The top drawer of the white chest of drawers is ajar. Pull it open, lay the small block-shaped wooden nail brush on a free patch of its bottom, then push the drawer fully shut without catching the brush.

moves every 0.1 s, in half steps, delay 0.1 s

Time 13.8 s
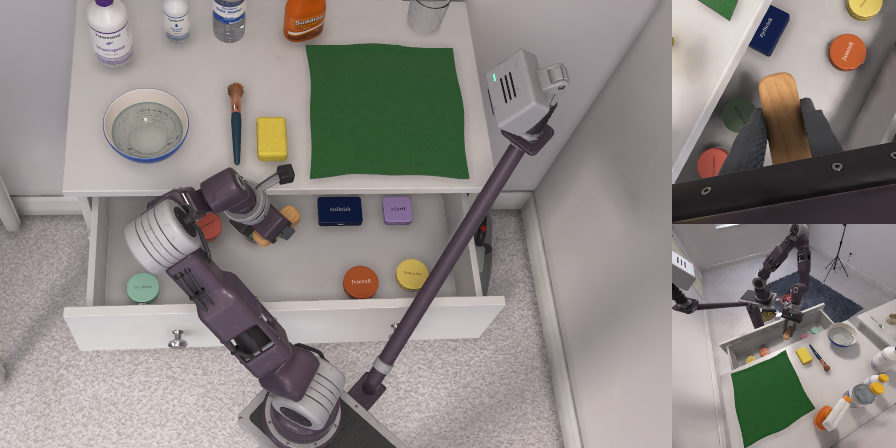C563 R517850417536590523565493424035e475744361

R530598497512522499500
R520594498508516499500
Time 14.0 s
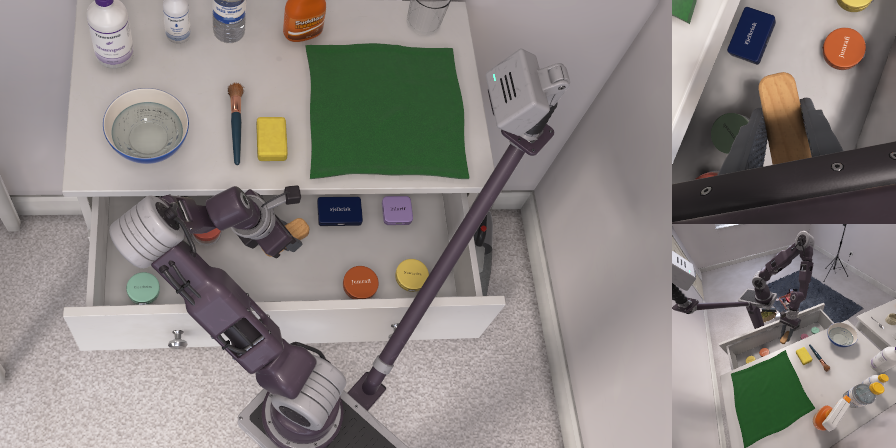C563 R522863417540588525556498417035e467758370

R508576499504508500500
R502556498
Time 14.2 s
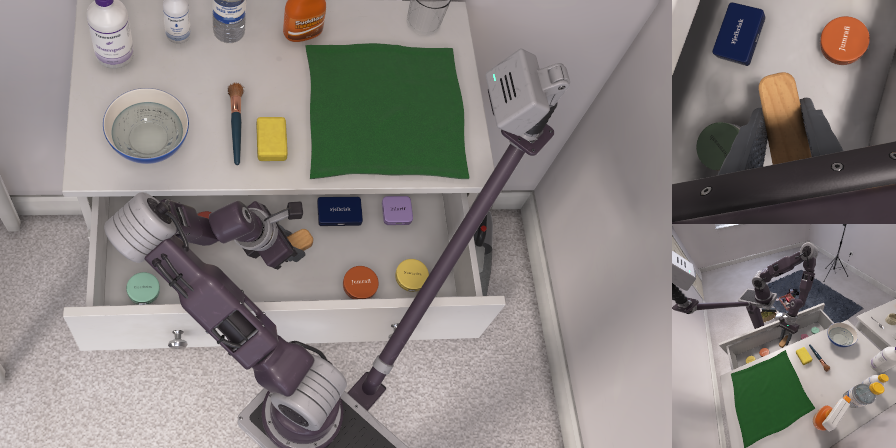C563 R523872416542587525552499415035e464766375

R498528500
hold
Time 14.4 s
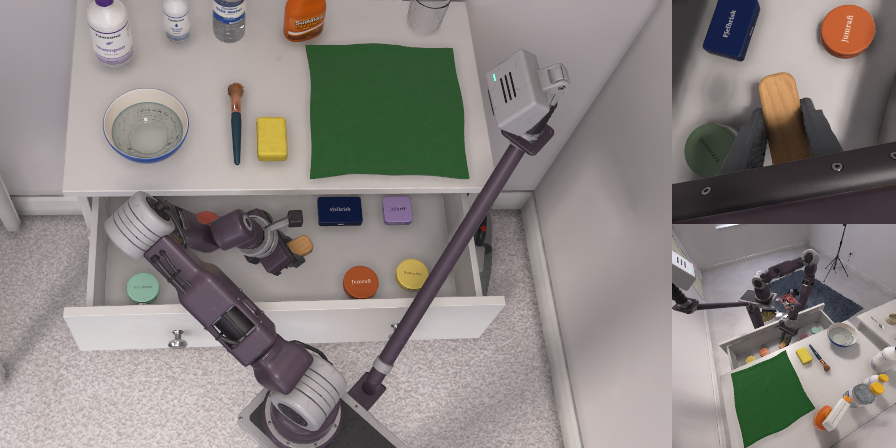C563 R523875416541588525552500415035e464768376

R500500500
hold
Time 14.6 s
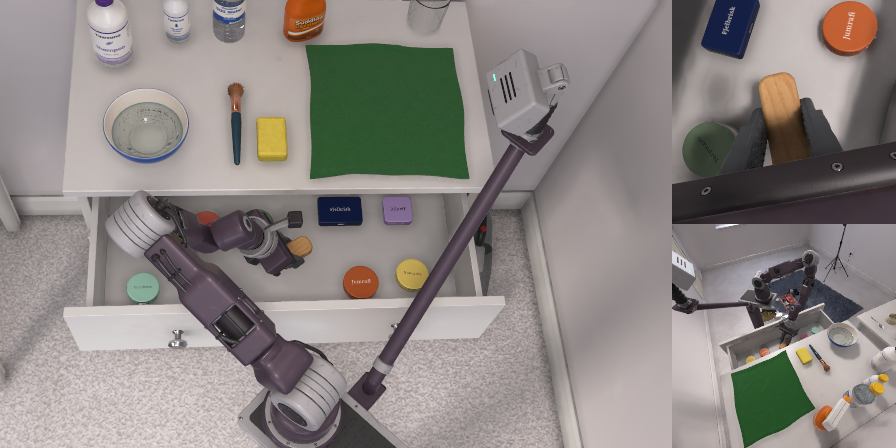C563 R523876416541588525553500415035e464769377

R500502500
R500520500
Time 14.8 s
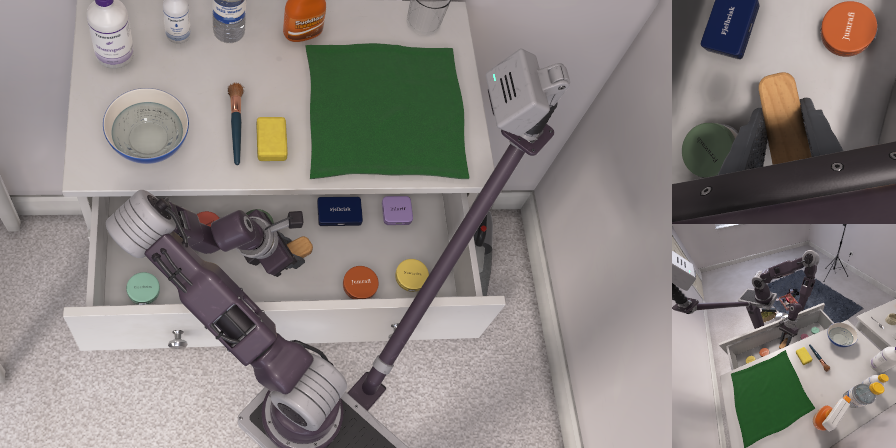C563 R523876416541588525553500415035e465769377

R500538500
R500544500
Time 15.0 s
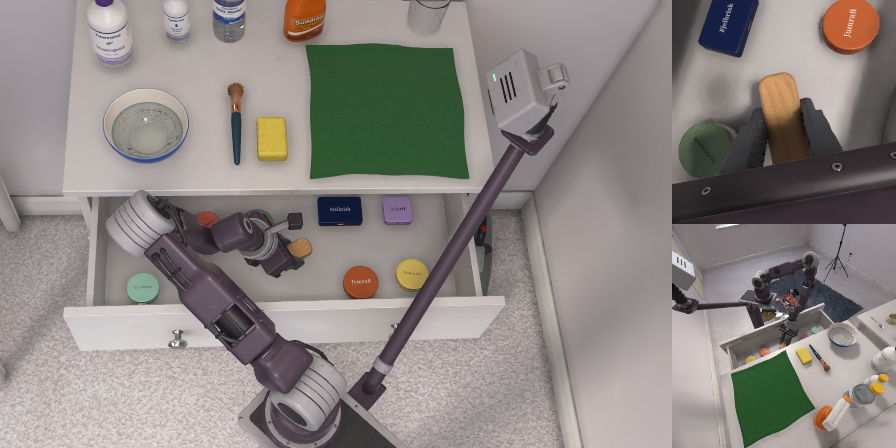C563 R523880416541588525553500415035e464772379

R498540500
R498534500
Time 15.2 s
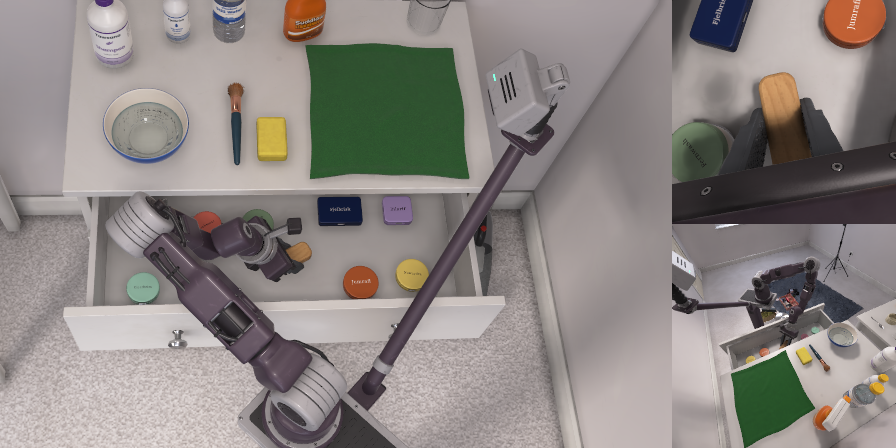C563 R523883416541588525553500415035e463775380

R500528500502500500522
R500516500
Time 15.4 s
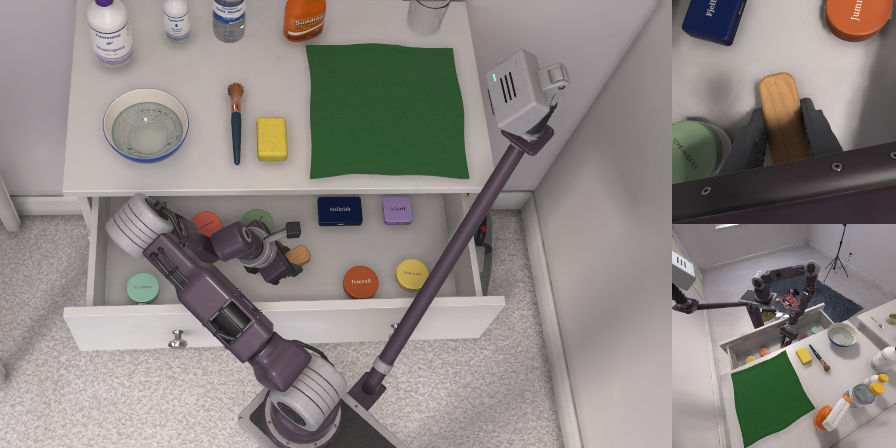C563 R523887416541588525553500415035e463778381

hold
hold
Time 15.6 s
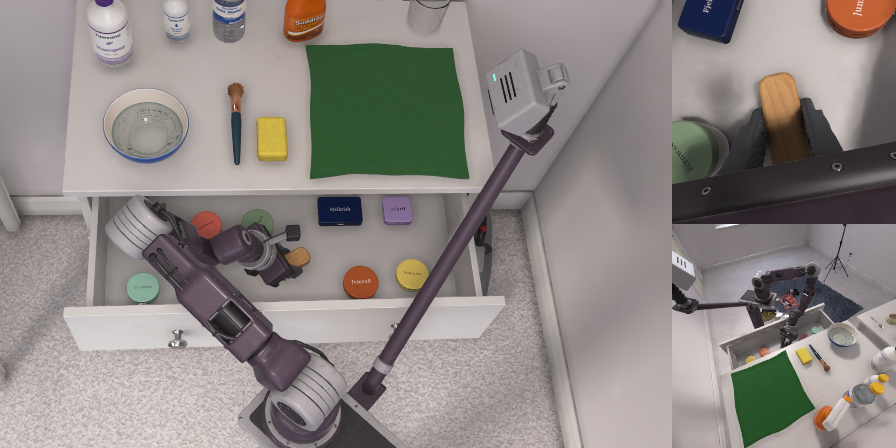C563 R523888416541587526552500415035e462780382

hold
hold
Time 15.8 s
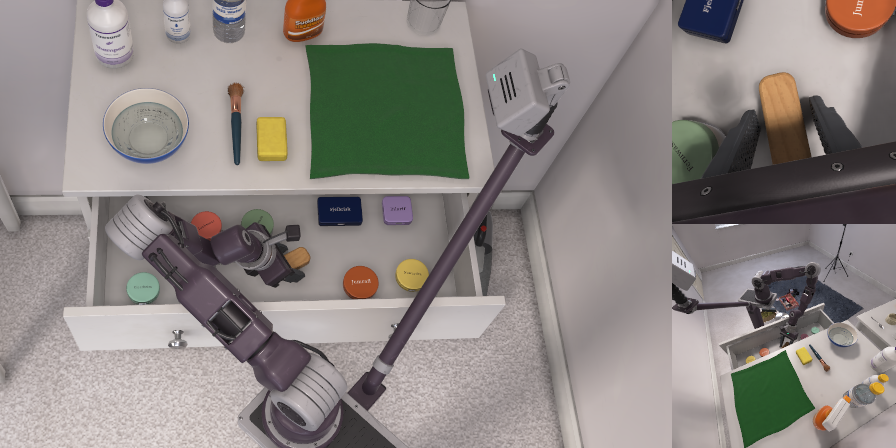C563 R523888416541587526553500415057e462780382

hold
hold
R492472495
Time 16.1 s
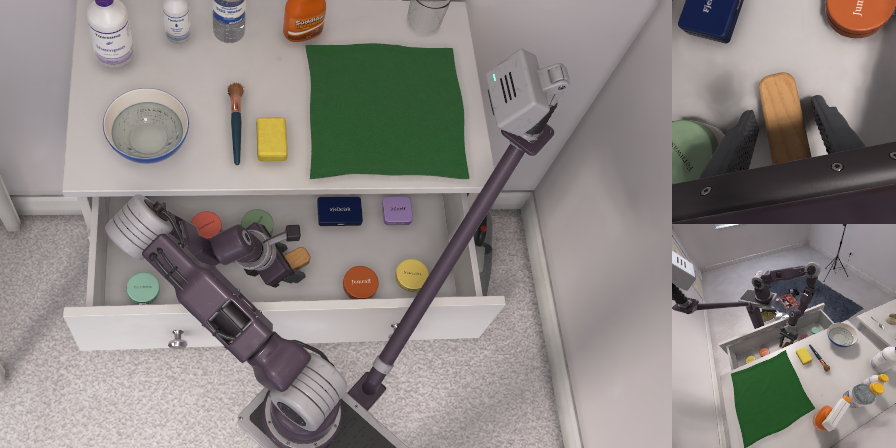C563 R523888416541587526553500415057e462780382

R483444488498500498500
R472422479497498488500
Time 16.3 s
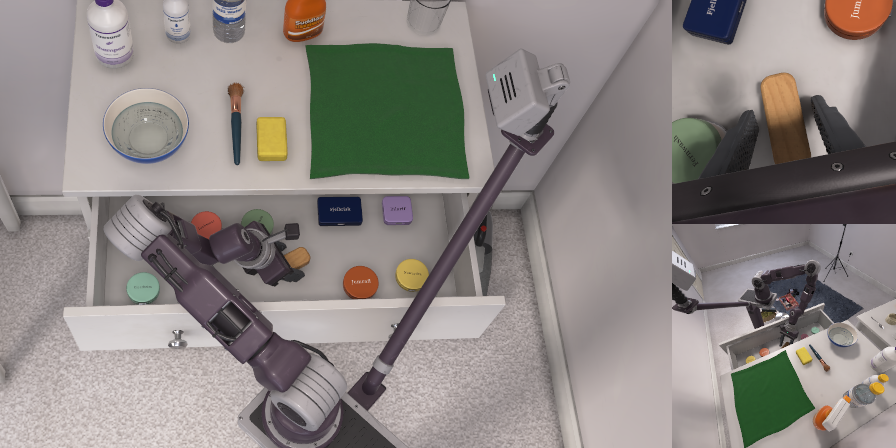C563 R522884416541588526553500415057e462778380

R463412470498496478500
R455406462497494470500e437486357
